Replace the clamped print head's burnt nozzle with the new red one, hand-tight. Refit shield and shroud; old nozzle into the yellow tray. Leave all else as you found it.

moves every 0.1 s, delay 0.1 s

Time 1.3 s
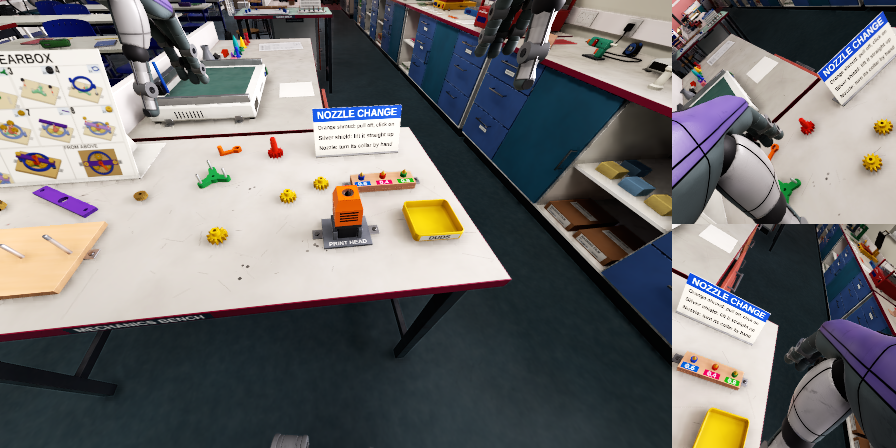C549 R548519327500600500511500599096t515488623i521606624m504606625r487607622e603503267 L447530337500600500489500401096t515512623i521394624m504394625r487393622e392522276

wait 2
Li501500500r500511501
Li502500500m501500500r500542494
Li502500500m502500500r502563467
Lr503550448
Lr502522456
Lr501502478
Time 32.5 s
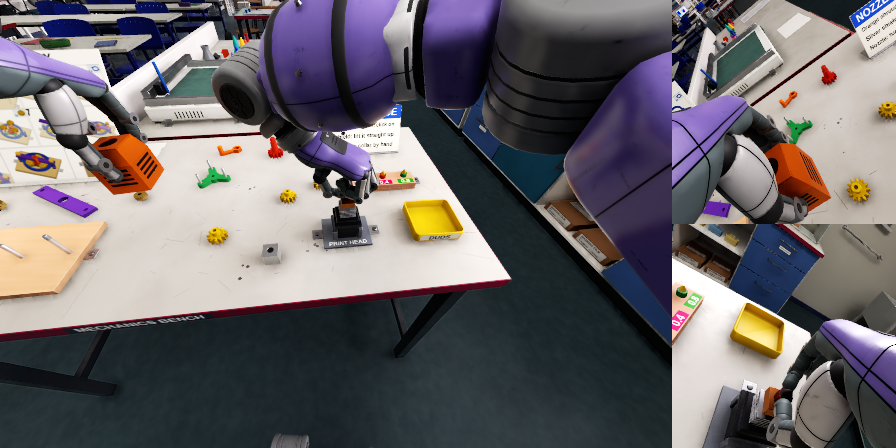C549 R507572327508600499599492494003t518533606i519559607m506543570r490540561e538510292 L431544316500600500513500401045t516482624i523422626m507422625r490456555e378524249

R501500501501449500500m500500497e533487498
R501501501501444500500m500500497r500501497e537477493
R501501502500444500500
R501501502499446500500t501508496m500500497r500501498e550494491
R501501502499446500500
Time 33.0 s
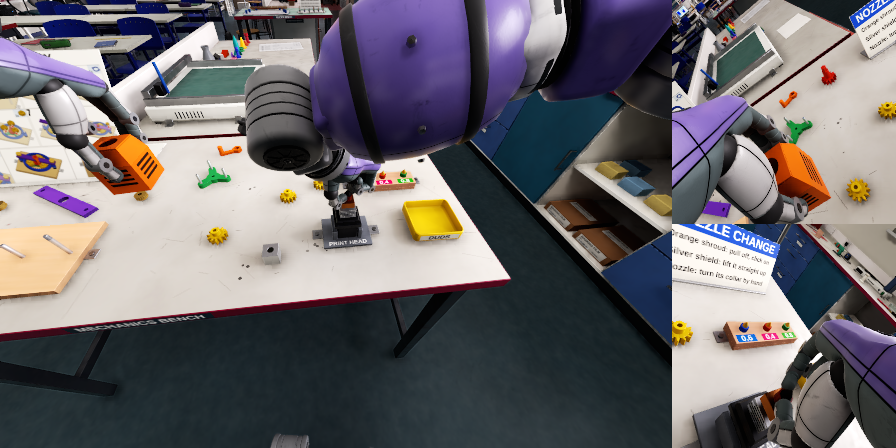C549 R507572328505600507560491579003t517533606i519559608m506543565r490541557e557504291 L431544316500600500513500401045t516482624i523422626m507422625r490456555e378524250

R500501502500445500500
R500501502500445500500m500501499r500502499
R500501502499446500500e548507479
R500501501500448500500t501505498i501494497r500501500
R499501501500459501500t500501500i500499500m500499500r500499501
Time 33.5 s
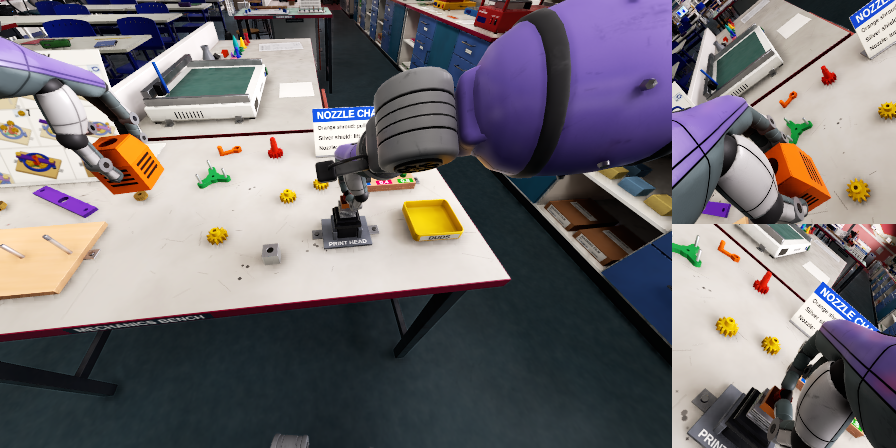C549 R507572328497600508463492592003t518533606i519559608m506544563r490543556e586506282 L431544316500600500513500401045t516482624i523422626m507422625r490456555e378524249

R499501501500477501500t500499500i500501500m500499501r500498501
R500500500500503500500t500498500i500502500e499498500
R500500500499526500500t500497500i500502500e486494507
R500499500499543500500t500497500i500502500
R500498500500553500500i500503500
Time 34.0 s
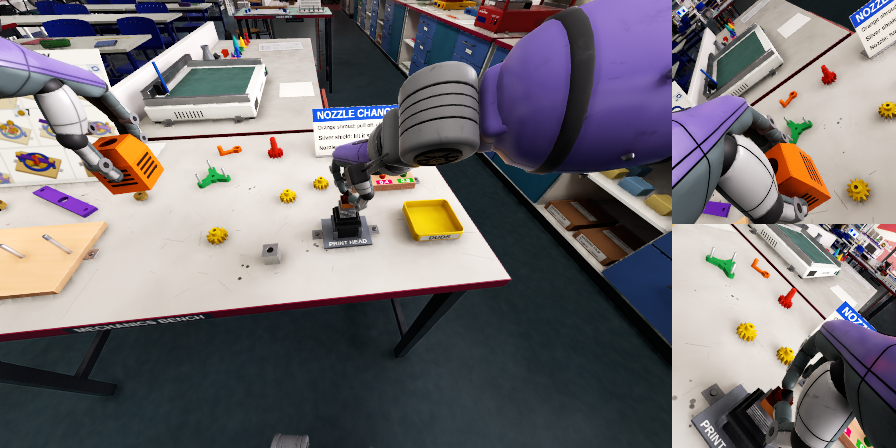C549 R507572328496600507460492591006t518531606i519561608m506543564r490541557e590506280 L431544316500600500513500401045t516482624i523422626m507422625r490456555e378524249

R500499499501555500500i499503500m500500503r500499503e448491521
R500500499500555499500m500500506r500499505
R500500499500557499500m500500506r500499506
R499500499500556499500m500500506r500500506
R499500498500557499500m500500505r500500504e447506509
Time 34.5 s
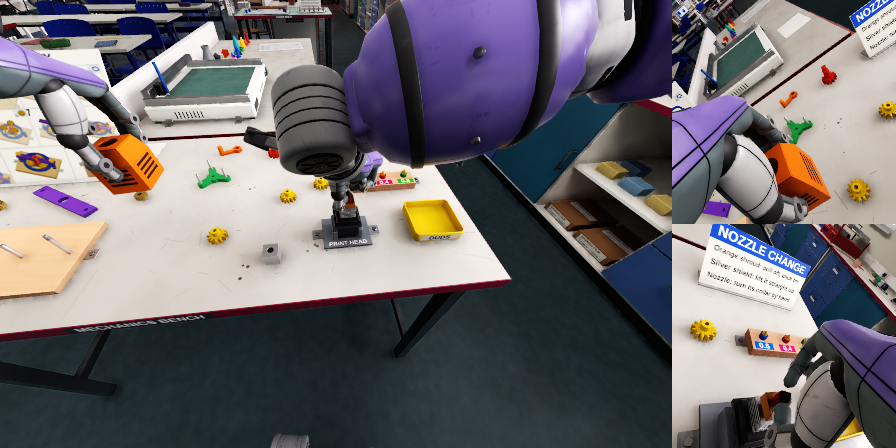C549 R507572328504600507557492582009t518529606i518565608m506543570r490540562e565503289 L431544316500600500513500401045t516482624i523422626m507422625r490456555e378524250

R498500498499556499500e454513507
R498500499499556499500r500500501
R499502499499550499500t500504500i500495500e465514502
R499503499500540499500t500505500e470503498
R499501500501529500500i500495500e479498497
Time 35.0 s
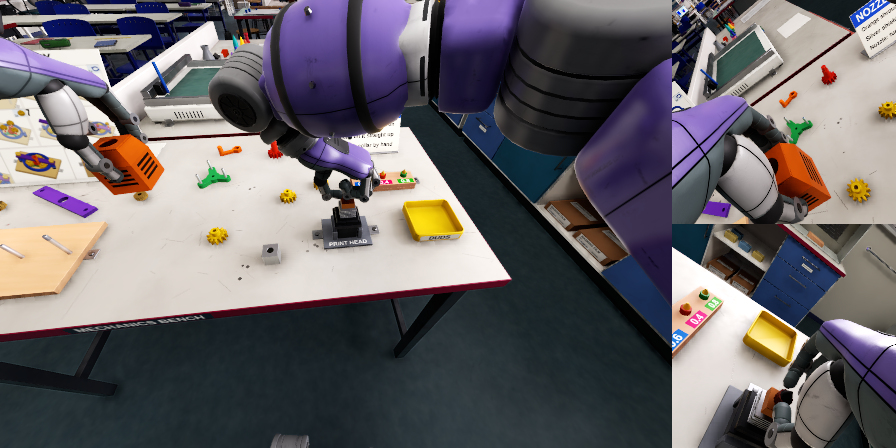C549 R507572327509600499600491496006t518531606i518562608m506543574r490540566e541510293 L431544316500600500513500401045t516482624i523422626m507422625r490456555e378524249

R500500500501514500500t500498500i501494500
Rt500499499i500497498
R500500500t501504497i501495496m500500498r500500498
Rt501509496i501493495m500500497r500500497
Rm500500497 Lt500481496i500510498m499509498
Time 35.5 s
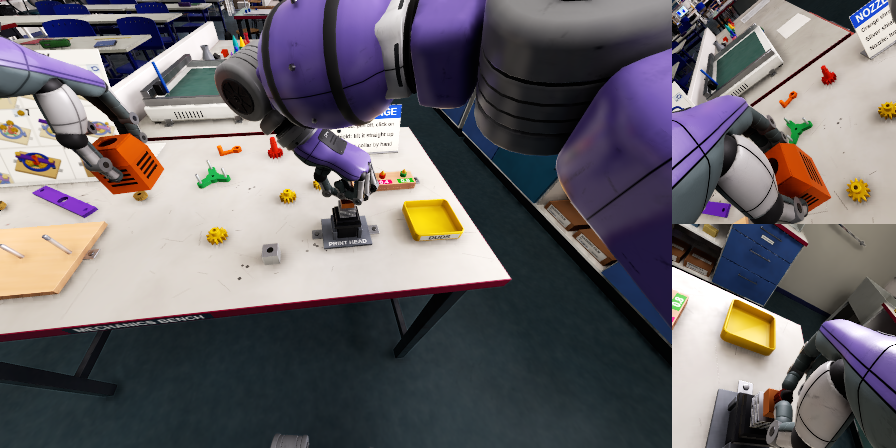C549 R507572327509600498597491477003t517532606i518559607m506543573r490540565e536510292 L431544316500600500513500401045t516482624i523422626m507422625r490456555e378524249

Rt502509497i502491496m500500497r500500497
R500500500499490500500m500500497r500500497e506501501
R501500500499477500500m500500497e515502503
R502501501500462500500m500500497r500501497e528504504
R501501501501452500500
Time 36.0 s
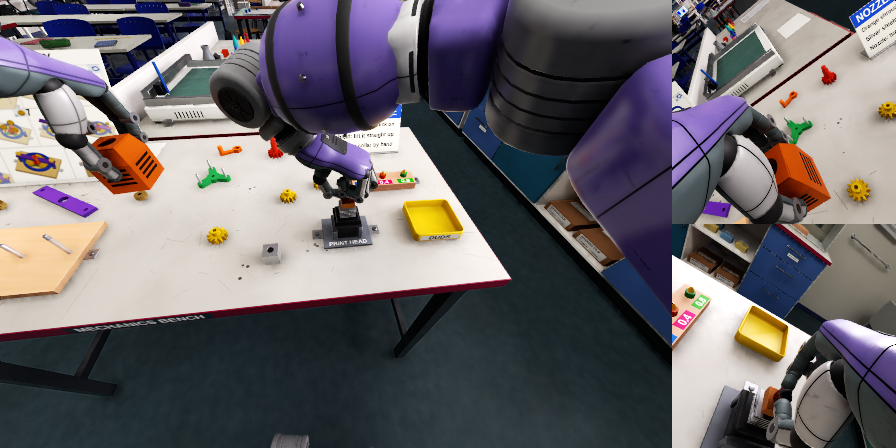C549 R507572327509600500600491501002t518533606i519559608m506543568r490540560e539510293 L431544316500600500513500401045t515482624i524422625m506422625r490456555e378524249

R501501502500447500500t501509496m500500497r500501497e534480495
R501501502499445500500
R501501502499444500500
R501501502500445500500m500501498r500501499
R501501502500446500500
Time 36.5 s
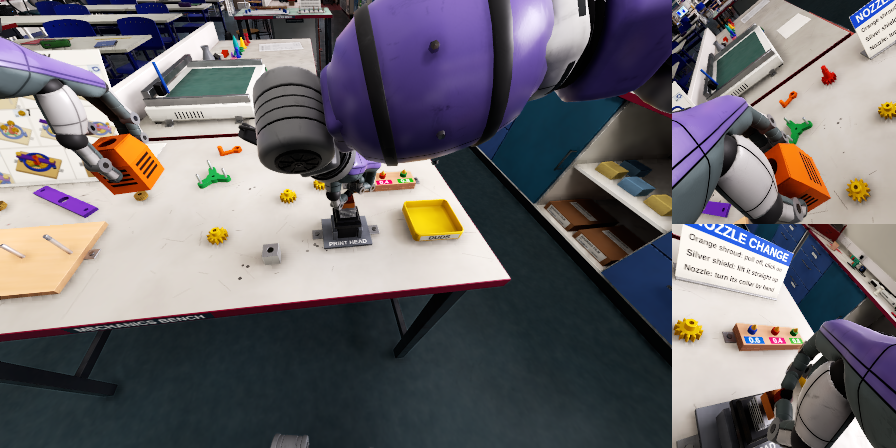C549 R507572328505600507551491585002t517533606i519559608m506543565r490542557e560503290 L431544316500600500513500401045t515482624i524422625m506422625r490456555e378524250

R500501502499446500500 Lt502481496
R500501502499445500500
R500501502499445501500t501507497i501492496m500501500
R499501501500453501500t500503498i500496498
R499501501500464501500t500499500i500501500m500499500e517501489
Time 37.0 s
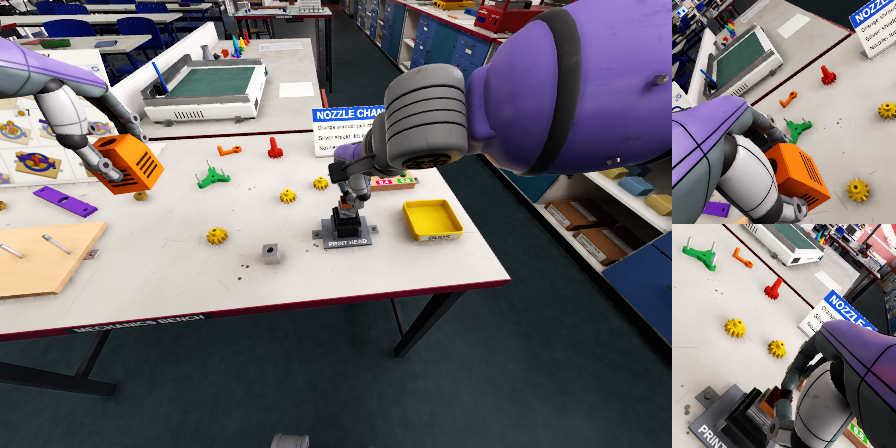C549 R507572328496600507455492589003t518533606i519559608m506545563r490543556e587506281 L431544316500600500513500401045t515482624i524422625m506422625r490456555e378524249

R500500501500489500500m500499500
R500499500500515500500t500498500i500502500
R500499499500536500500t500497501i500502500
R500499500500549500500t500495502i500503500
R500499500500555500500t500498500i500503500e452490521
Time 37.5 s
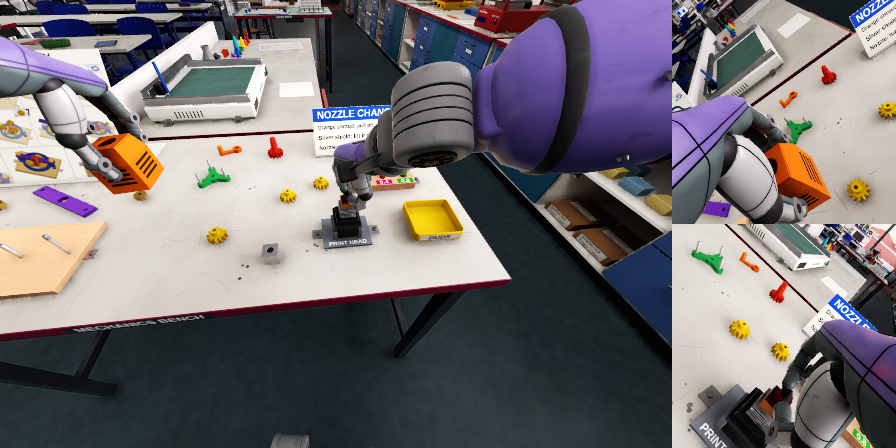C549 R507572328497600507469492595007t518530607i519562608m506544563r490543556e589505280 L431544316500600500513500401045t515482624i524422625m506422625r490456555e378524249

R500499499500556499500m500500504r500499504
R500499499501556499500i499501499m500500506r500498506
R499500498501556499500m500500506r500498506
R499500498500555499500m500500506r500499505e446505511
R499500499499556499500m500500505r500500504
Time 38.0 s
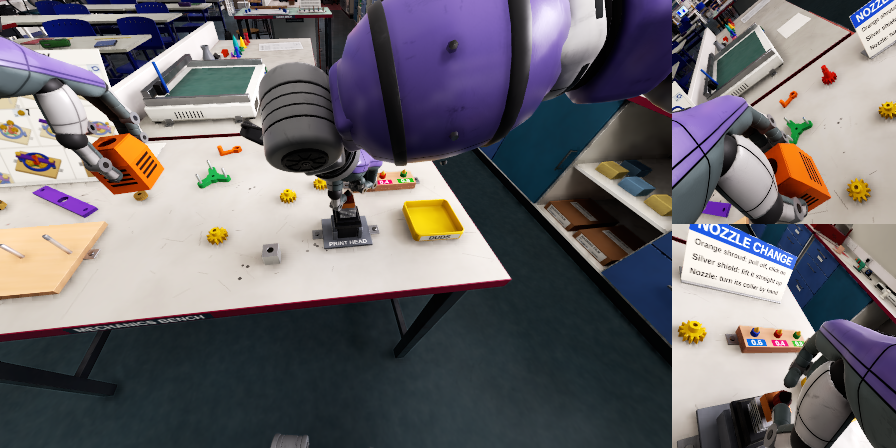C549 R507572327504600507565492575010t518529606i518564608m506544569r490540563e562504290 L431544316500600500513500401045t515482624i524422625m506422625r490456555e378524249

R498500499499556499500e458522508
R498502499499554499500t500502500i500498500m500500502e463519504
R499502499500547499500t500505500i501495500e467506499
R499501499500535499500e475498496
R500501500500521500500i501495500
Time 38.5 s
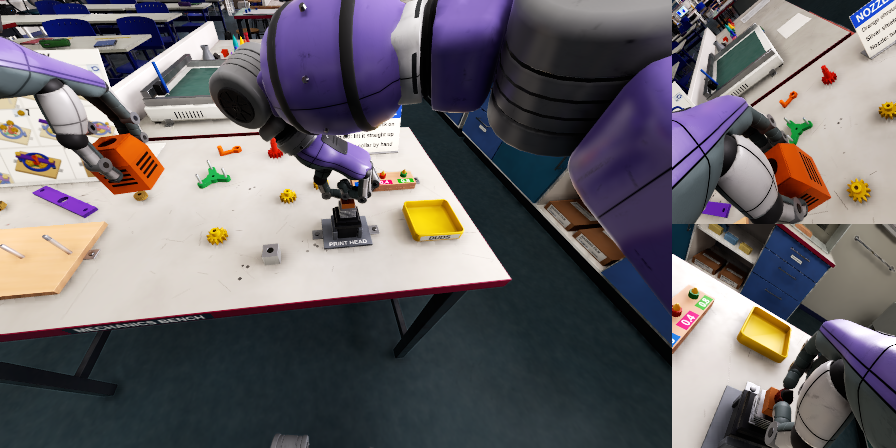C549 R507572327509600499599491489005t518532607i518561608m506544574r490541566e540510293 L431544316500600500513500401045t515482624i524422625m506422625r490456555e378524249

Rt500497500i499500500
R500500500t500501498i500497498m500500499
Rt501505497i501494497m500500497r500500497
R500500500500499500500t501509496i502492496
R500501500500490500500t501507497m500500497r500500497
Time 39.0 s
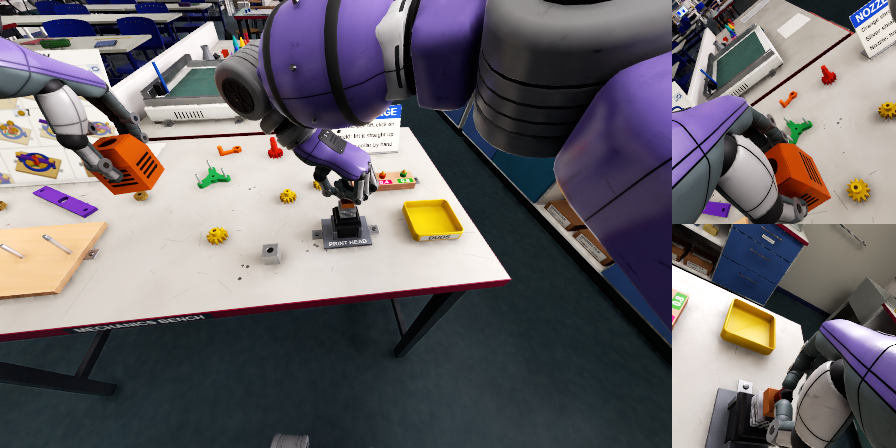C549 R507572327508600498597491478003t518533606i519559607m506544572r490541564e536510292 L431544316500600500513500401045t515482624i524422625m506422625r490456555e378524249

R501501500500477500500t501509497i501491496m500500497r500500497e515502503
R501501501500462500500m500500497e528508505
R502501501500451500500m500500497r500500497e538504503
R502501501500446500500m500500497r500501497
R501500502500444500500
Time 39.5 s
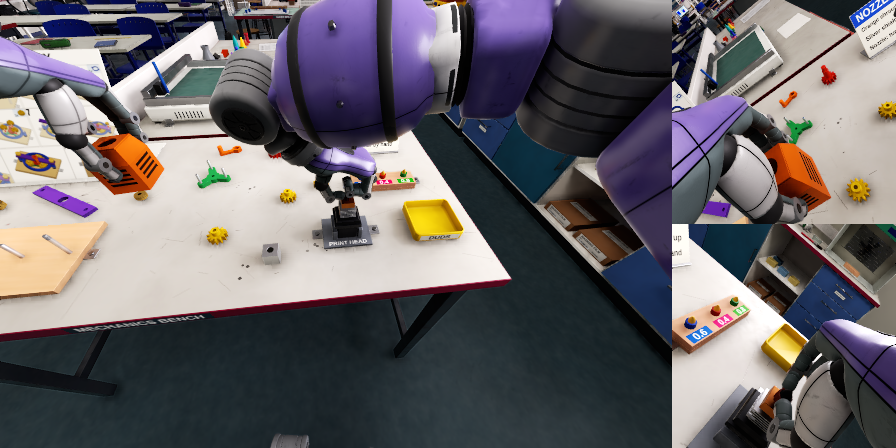C549 R507572327508600503592492538003t518533606i518559608m507544567r490541560e547511293 L431544316500600500513500401045t515482624i524422625m506422625r490456555e378524249

R501500502500444500500m500500497r500501497
R501500502500444500500
R501500502500445500500
R500499502500445500500t501508496m500501498r500501499
R500499502500445500500
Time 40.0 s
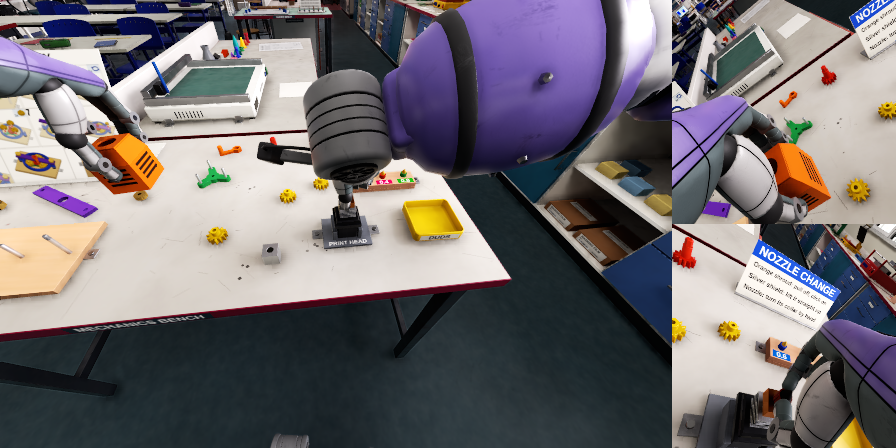C549 R507572328501600509513491599003t518533606i518559608m507544564r490542556e573506288 L431544316500600500513500401045t515482624i524422625m506422625r490456555e378524249

R500499501499446500500e544506478
R499498501500454501500
R499498501500464501500
R500498501500478501500 Lt503481496i498510499
hold
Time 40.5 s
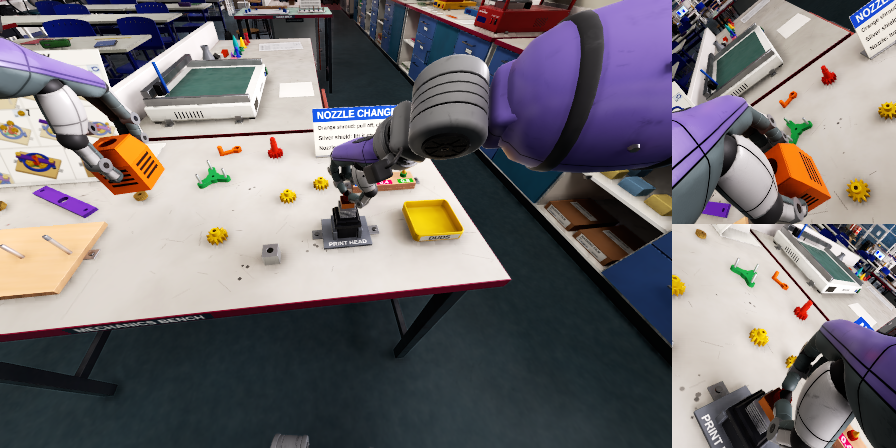C549 R507572328495600506436492576003t518533607i518559608m507545562r490543556e593509279 L431544316500600500513500401045t516482624i524422625m506422625r490456555e378524249

Rt500510495i502490494
hold
Rt500509496i502491495
R500500500t500504498i501496498
R500502500t500499500i500501500 Lt500481496
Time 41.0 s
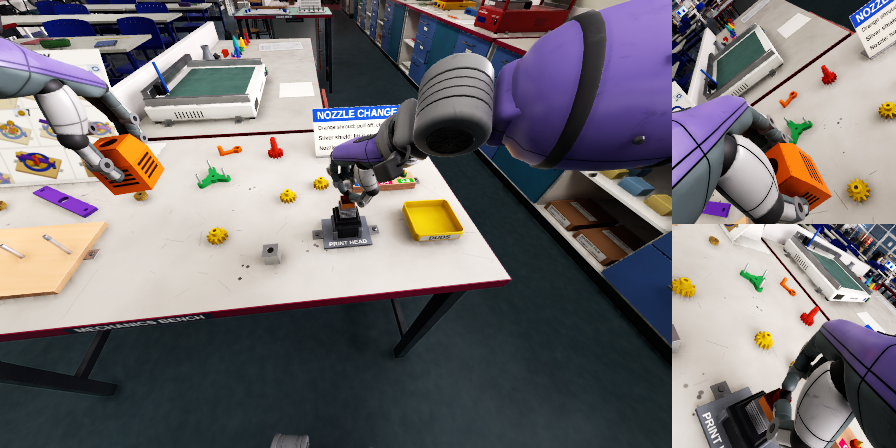C549 R507572328494600506434492574003t518533607i518558608m507545562r490543556e594510278 L431544316500600500513500401045t517482625i523422625m506422625r490456555e378524249

R500502499500510500500
R500501499500523500500t500498500i499502500
R500500499500537500500t500497501i499502500e481494511
R500500499500549500500t500495501i499504500
R500499500500554499500t500497500e452490522
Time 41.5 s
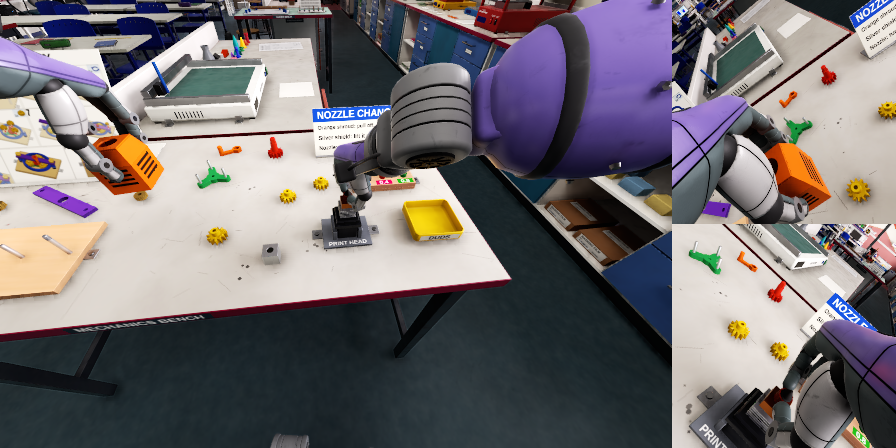C549 R507572328497600508469492595008t518530607i518561608m507545562r490543556e589509281 L431544316500600500513500401045t516482624i523422626m506422625r490456555e378524249

R500499499500556499500t500500499i500503500m500499504r500499504
R500499499500556499500m500499506r500498506
R499500498500556499500m500500507r500497507
R499501498500555499500m500500506r500499505e444497509
R499501498499556499500m500500505r500500504e445494504 Lt499481496
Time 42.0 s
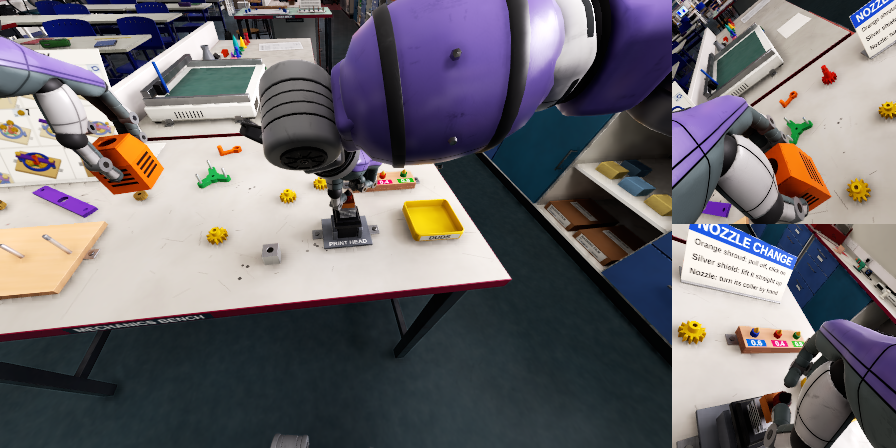C549 R507571328505600506566492575010t518529606i518565608m507544569r490540562e563507291 L431544316500600500513500401045t516482624i523422626m506422625r490456555e378524250

R498499499500556499500m500500504e456512505
R498501499500555499500t500502500i500498500r500500502e463519504
R499503499499546500500t500505500i501494500e468508500
R499502500500535500500e476498496
R500501500500520500500i501494500
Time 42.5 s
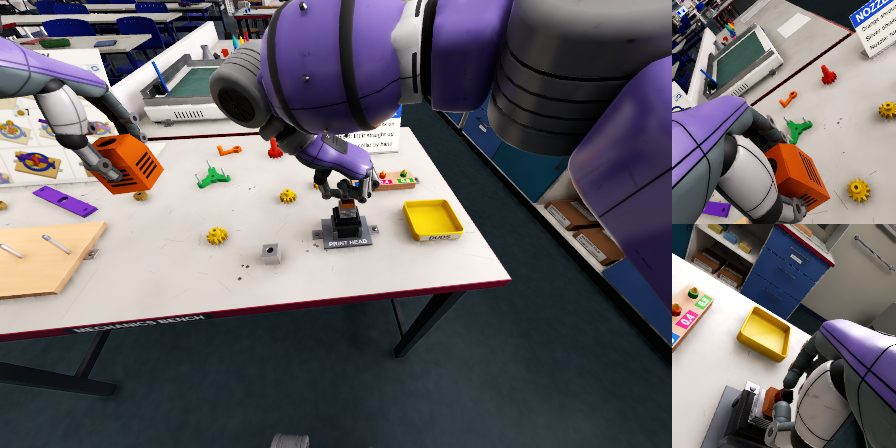C549 R507572327508600499599492489005t518532607i518561608m507544574r490540566e540510292 L431544316500600500513500401045t515482624i523422626m506422625r490456555e378524249

R500500500500507500500t500498499i500499499
Rt500502498i500496497m500500499r500500499
R500501500500499500500t501506496i501493495m500500497r500500497
R500501500500489500500t501508496i501492495
R501500500500477500500t501507497i501492496m500500497r500500497e515499502
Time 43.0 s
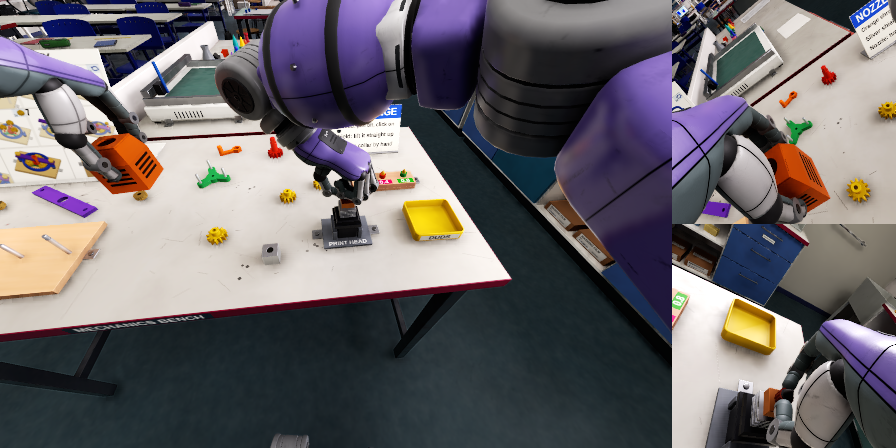C549 R507572327508600498597491479003t518533605i518559607m507544572r490540564e536510292 L431544316500600500513500401045t515482624i523422626m506422625r490456555e378524249

R502500500500463500500t501508497i502491496m500500497r500500497e528507505
R502500501500452500500t500508497m500500497e538504503
R501500501500447500500i502490496m500500497r500500497
R501500502500445500500
R501499502500445500500m500500497r500501497
